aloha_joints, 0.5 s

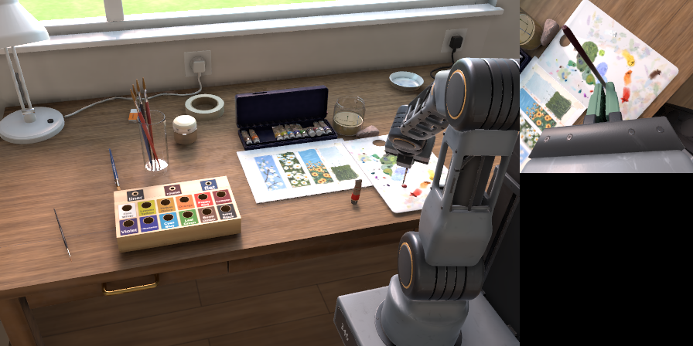R joints 105 -4 140 -69 18 88, -90 -359 100, -43 -49 -76, -75 66 0, 4. Torso joints 331. Base. Camera 525 496 794, -23 -76 -61, -96 27 3
[1.826, -0.065, 2.437, -1.200, 0.320, 1.543, 0.04, 0.331, 0.000, 0.000, 0.000]

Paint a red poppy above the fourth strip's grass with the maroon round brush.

[1.601, 0.157, 2.090, -0.736, 0.556, 1.257, 0.00, 0.331, 0.000, 0.000, 0.000]
